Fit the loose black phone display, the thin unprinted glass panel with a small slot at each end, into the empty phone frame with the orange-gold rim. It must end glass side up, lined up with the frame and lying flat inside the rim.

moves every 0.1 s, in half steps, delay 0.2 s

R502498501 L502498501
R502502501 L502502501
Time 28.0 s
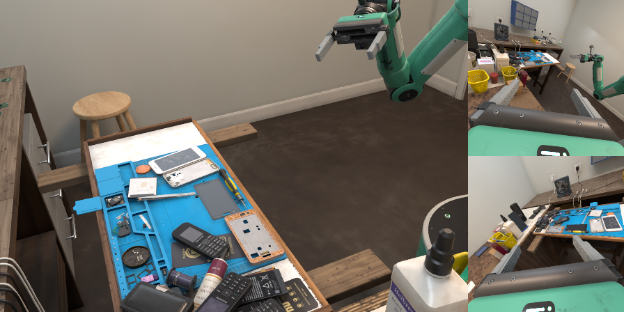C533 R557578473447532422423521561110e627632559 L666559366412524540538485591110e778601384

R502510501e498514499 L502512501e500512500
R503522502e497528498 L503524502e498528499
R502536501e497538498 L503536502e498538499
R502544501e504542501 L502544501e499544502
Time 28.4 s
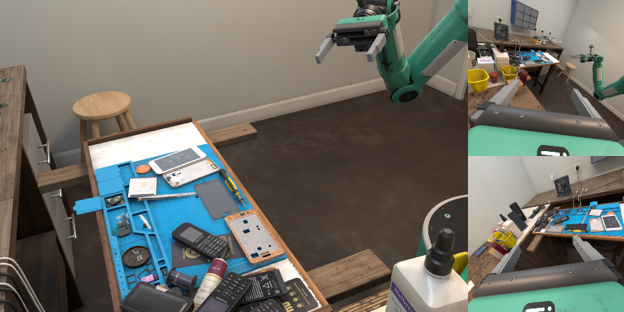C533 R557580473447532422423521561110e627633559 L666561366412524540538485591110e778602384

R502550501e512544500 L502550501e501546503
R503542502e503542499 L502542501e500542500
R503540502e498542499 L503540502e500542500
R502538501e497542498 L503540499e498542499
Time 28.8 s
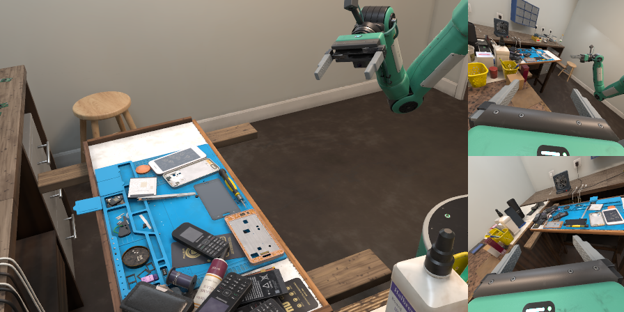C533 R557590473447532422423521561110e629642559 L666571366412524540538485591110e779611384

R502540501e498542499 L503540499e498542499
R502538501e498542499 L502538501e498542499
R502538501e498540499 L502538504e500542500
R502538501e498540499 L503538502e500540500
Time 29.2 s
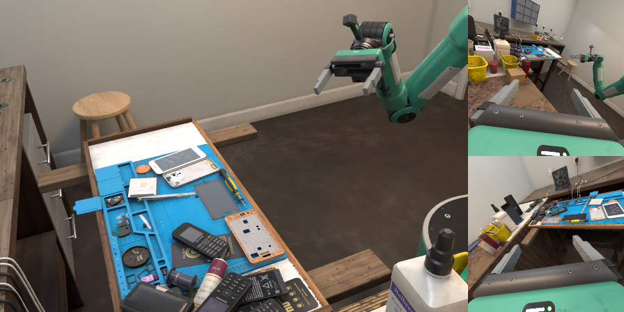C533 R557600473447532422423521561110e629651559 L667581365412524540538485591110e779620384

R502536501e497540501 L502538501e498540499
R502536501e497540501 L502538501e498540499
R502538501e498542499 L502540501e498540499
R502540501e498542499 L502540501e498542499
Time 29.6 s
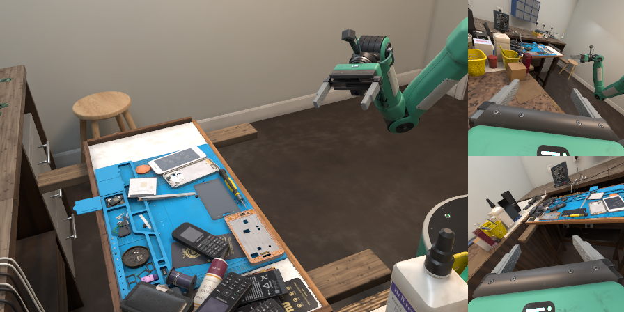C533 R557608473447532422423521561110e629660559 L666589366412524540538485591110e779629384

R502536501e494540498 L502534501e498540499
R502526501e486536500 L502526501e496534495
R503512502e487522498 L502514501e498522496
hold
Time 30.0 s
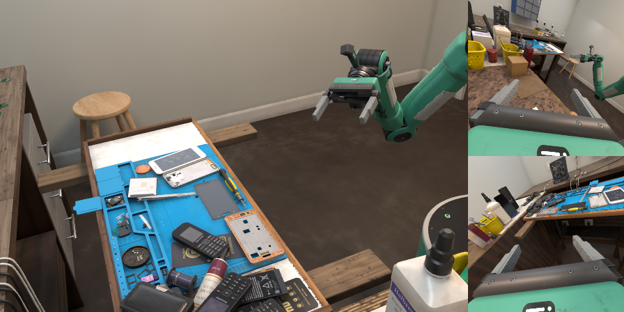C533 R557617473447532422423521561110e628669559 L666598366412524540538485591110e779638384

hold
R502500501
hold
hold
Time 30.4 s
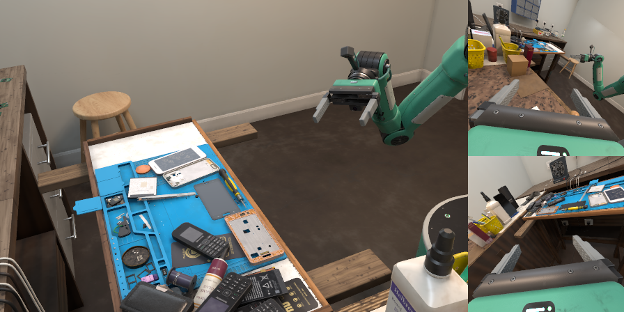C533 R557618473447532422423521561110e627671559 L666599366412524540538485591110e778641384

R484498492
R467496481
R455496473502496501500
R449498471506490502494
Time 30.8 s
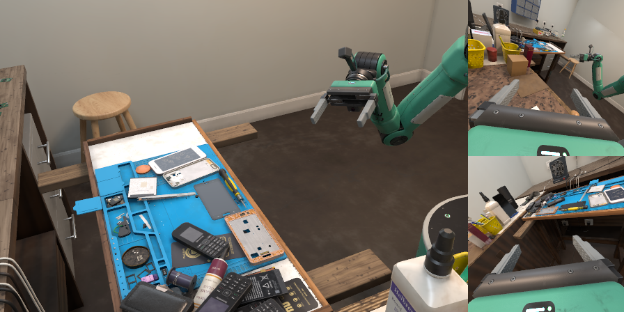C533 R555618472447532421423521560110e626671558 L667599366412524540538485591110e778641384

R444500468513482502500
R440502463518476502496 L503498502
R439502462519472503500
R439504462519470503495
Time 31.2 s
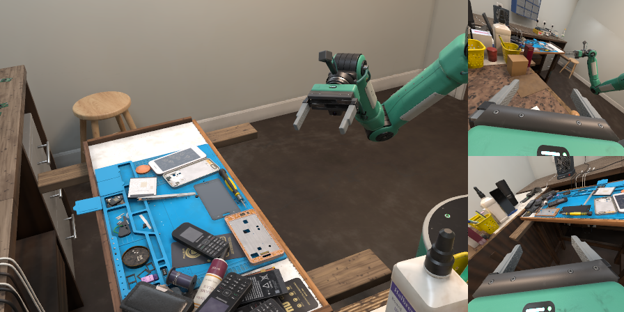C533 R543618465455537419417516554100e613666557 L666599366412524540538485591110e778641384

R437504461519470503500
R437504461519472503496
R437504461519472503500
R439502462519472503495
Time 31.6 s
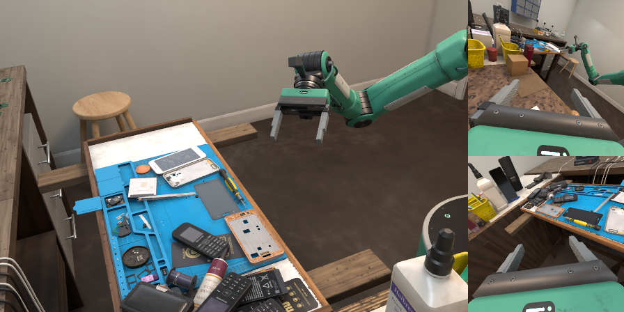C533 R528620456473549417407508535091e594652556 L666599366412524540538485591110e779641384

R438502464519472503500
R438502464518472505496
R444502468518474505500
R449502471517476504500
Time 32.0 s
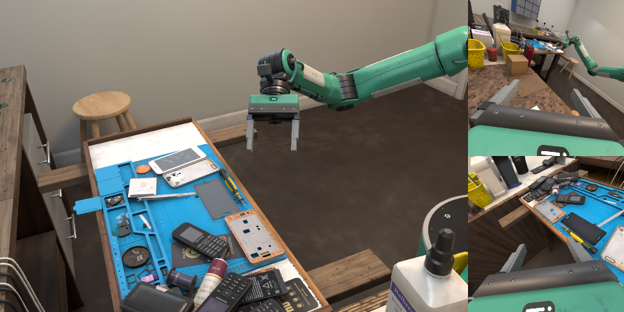C533 R514621447490560421401503515082e578633551 L666599366412524540538485591110e779641384

R456502476513480502495e458412463
R461502484511484502500e469432460
R464500489509488504500e479472445
R468500486509488504500e485504425
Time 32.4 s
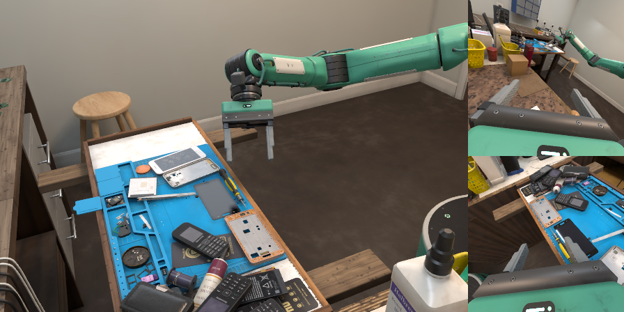C533 R503622441502569428400500498077e567613544 L666599366412524540538485591110e779641384

R469502482511486502497e486512405
R465502480512484500500e487500389
R462502478512482503500
R465500477512484503500
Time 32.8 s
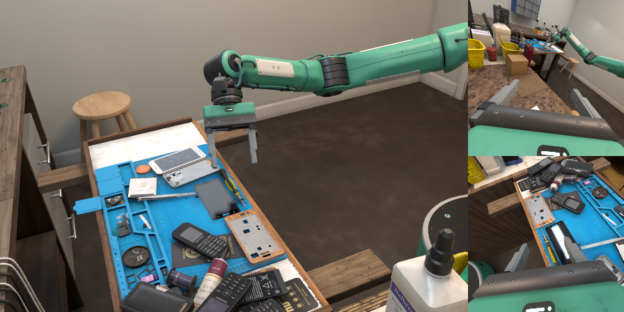C533 R495623438508574434401500487074e563610529 L666599366412524540538485591110e779641384

R469500482511486502497
R477498487508490503500
R487498491506494502500
R495498497503496502500
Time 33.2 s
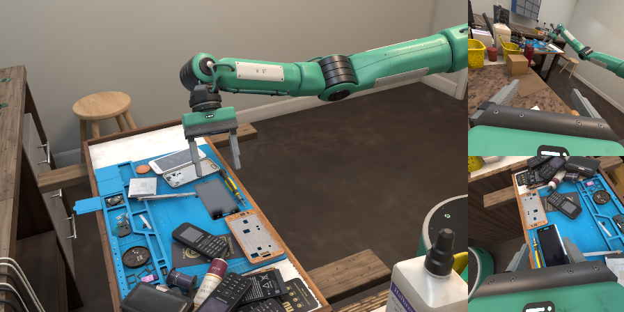C533 R488624433516579441403500475071e561602507 L667599366412524540538485591110e779641384

R499498497
R502498501502500501500
hold
hold
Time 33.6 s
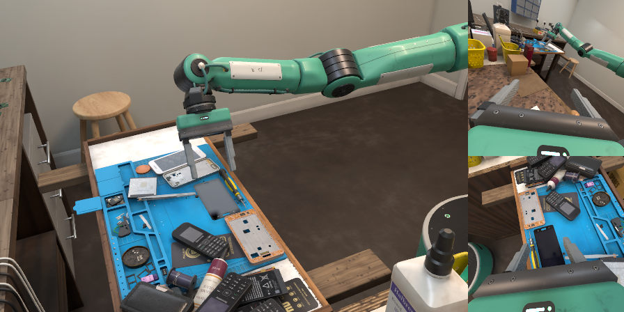C533 R486624432516581443404500472071e561596499 L666599366412524540538485591110e779641384

hold
hold
hold
hold
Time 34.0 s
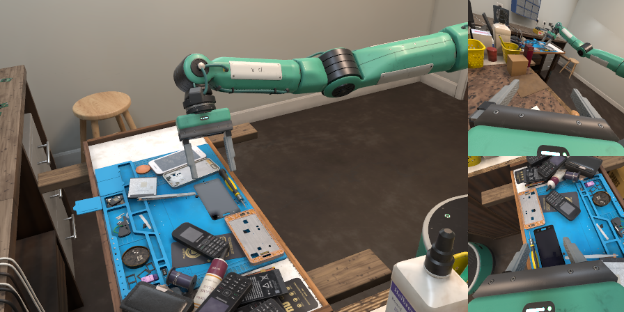C533 R486624432516581444404500472071e561596499 L666599366412524540538485591110e779641384

R506496502
R508494503
hold
hold
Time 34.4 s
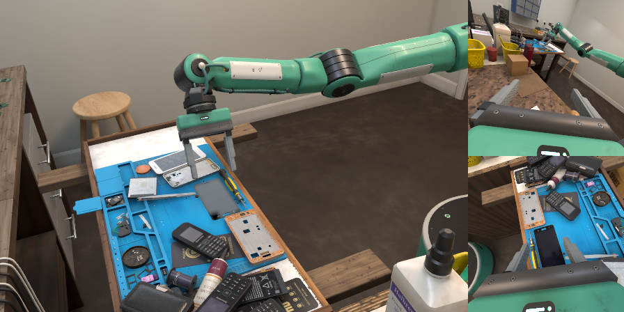C533 R486624432516581444404500472071e561596499 L666599366412524540538485591110e779641384

hold
R499514497
R494532491499502502500
R493540488
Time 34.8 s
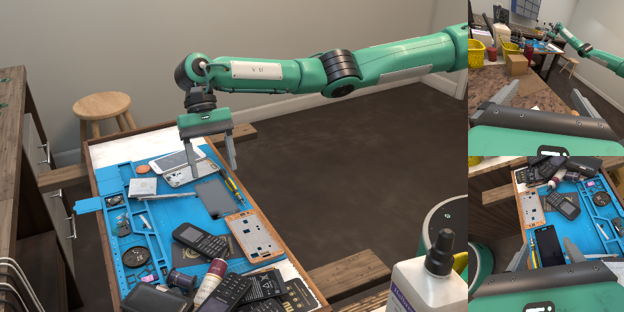C533 R486624432516581444404500472071e561597500 L666599366412524540538485591110e779641384

R495540489500502500500
R497532493500502500500
R502526497
R504520501
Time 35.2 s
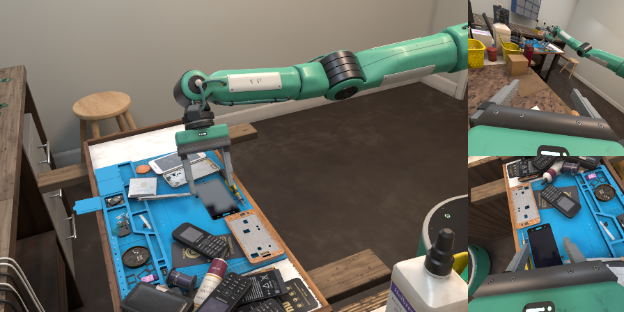C533 R484633430516581443404500474071e562596495 L666599366412524540538485591110e779641384

R505514503
R509506504500496500500
R514500507500492500500
R517496507499492502500
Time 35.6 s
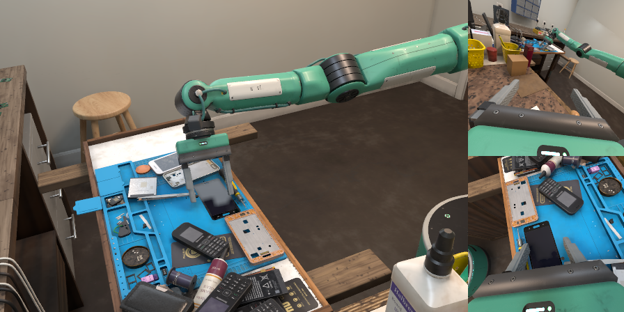C533 R484638429516581443404500474071e562598494 L666599366412524540538485591110e779641384

R516498508499492502500
hold
hold
R504500501
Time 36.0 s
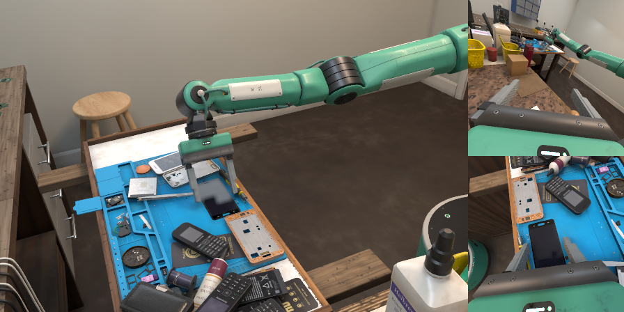C533 R486638431519581444405499468071e562600497 L666599366412524540538485591110e779641384

R503502499
R503504499
R504504501
hold
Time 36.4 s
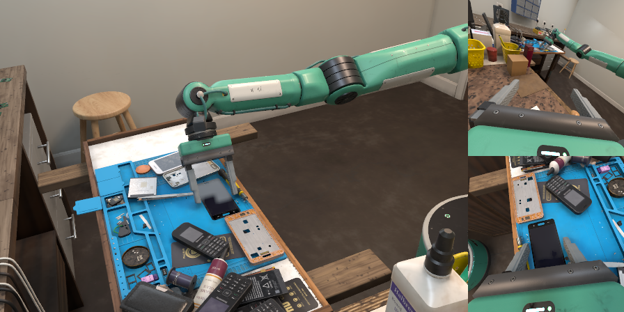C533 R486639430519581444405500468071e562600496 L666599366412524540538485591110e779641384

hold
hold
R503502502500500500481
hold
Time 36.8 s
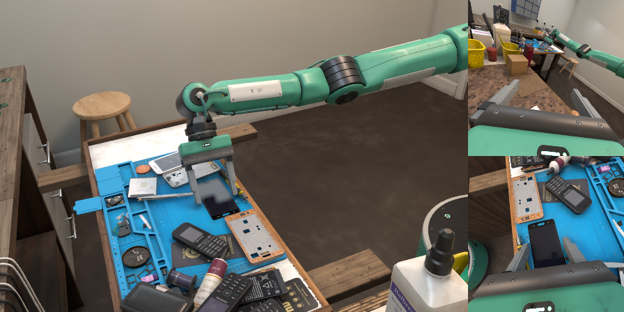C533 R486639430519580444405500468071e562599496 L667599366412524540538485591110e779641384

R504502501502500501500
hold
hold
R503502502
